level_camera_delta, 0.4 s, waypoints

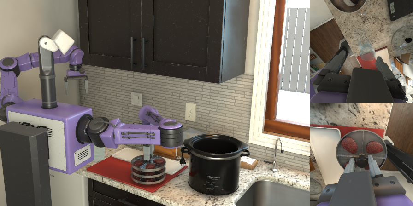R -25 739 1671, 0 100 0, -34 0 -94, 41. L -426 504 1996, 0 100 0, 92 0 39, 94. Base. Camera 1780, 0 27 96, 100 -1 0

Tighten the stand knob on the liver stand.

R499500500500389500500 L499500500
